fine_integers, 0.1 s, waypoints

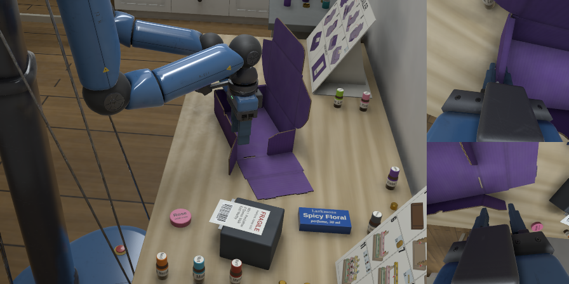R 414 -128 119, 1 0 -100, 4 -100 0, 45. L 492 159 24, 44 2 -90, 5 -100 0, 13. Base. Camera 123 -1149 851, 17 79 -58, 98 -20 2
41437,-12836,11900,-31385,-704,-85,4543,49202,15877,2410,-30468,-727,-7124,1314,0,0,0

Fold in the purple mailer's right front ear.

35753,-15190,10118,-31408,-691,12,4543,49357,15986,1766,-30367,-866,-7556,0,4,-9,-6
